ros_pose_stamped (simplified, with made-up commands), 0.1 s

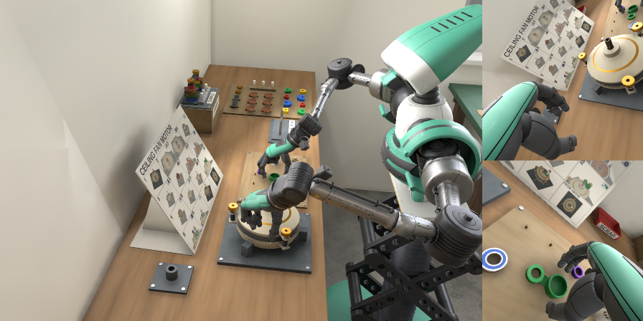R 456 -127 19, 0 1 -100, 100 0 0, 56, tips 15 11 124, 24 82 125, 7 82 126, -10 40 66, -21 39 60. L 470 416 214, -1 0 -100, -70 71 0, 38, tips 15 -20 125, 24 -73 126, 6 -74 125, -10 -40 66, -22 -39 60. Base. Camera 455 1283 926, 7 -85 -52, -99 -10 3
right_pose: {position: {x: 0.4560, y: -0.1266, z: 0.0195}, orientation: {x: -0.705, y: -0.709, z: -0.003, w: 0.002}}
right_gripper: {position: 0.0558}
right_thumb: {thumb_x: 0.0151, thumb_y: 0.0112, thumb_z: 0.1243}
right_index: {index_x: 0.0241, index_y: 0.0818, index_z: 0.1253}
right_middle: {middle_x: 0.0065, middle_y: 0.0822, middle_z: 0.1256}
right_ring: {ring_x: -0.0097, ring_y: 0.0405, ring_z: 0.0662}
right_little: {little_x: -0.0213, little_y: 0.0394, little_z: 0.0599}
left_pose: {position: {x: 0.4704, y: 0.4156, z: 0.2138}, orientation: {x: 0.378, y: -0.926, z: -0.002, w: 0.002}}
left_gripper: {position: 0.0380}
left_thumb: {thumb_x: 0.0147, thumb_y: -0.0203, thumb_z: 0.1245}
left_index: {index_x: 0.0239, index_y: -0.0731, index_z: 0.1255}
left_middle: {middle_x: 0.0059, middle_y: -0.0735, middle_z: 0.1249}
left_ring: {ring_x: -0.0098, ring_y: -0.0401, ring_z: 0.0662}
left_little: {little_x: -0.0215, little_y: -0.0393, little_z: 0.0598}
base: {forward: 0.0000, left: 0.0000, turn_left: 0.000}

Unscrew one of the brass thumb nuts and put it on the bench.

right_pose: {position: {x: 0.4555, y: -0.1273, z: 0.0311}, orientation: {x: -0.706, y: -0.709, z: -0.003, w: 0.003}}
right_gripper: {position: 0.0561}
right_thumb: {thumb_x: 0.0151, thumb_y: 0.0113, thumb_z: 0.1243}
right_index: {index_x: 0.0241, index_y: 0.0815, index_z: 0.1252}
right_middle: {middle_x: 0.0065, middle_y: 0.0822, middle_z: 0.1255}
right_ring: {ring_x: -0.0097, ring_y: 0.0405, ring_z: 0.0656}
right_little: {little_x: -0.0212, little_y: 0.0394, little_z: 0.0600}
left_pose: {position: {x: 0.4856, y: 0.3778, z: 0.2014}, orientation: {x: 0.341, y: -0.940, z: -0.002, w: 0.002}}
left_gripper: {position: 0.0377}
left_thumb: {thumb_x: 0.0147, thumb_y: -0.0207, thumb_z: 0.1247}
left_index: {index_x: 0.0233, index_y: -0.0730, index_z: 0.1261}
left_middle: {middle_x: 0.0058, middle_y: -0.0737, middle_z: 0.1249}
left_ring: {ring_x: -0.0099, ring_y: -0.0395, ring_z: 0.0662}
left_little: {little_x: -0.0214, little_y: -0.0393, little_z: 0.0598}
base: {forward: 0.0000, left: -0.0001, turn_left: 0.000}
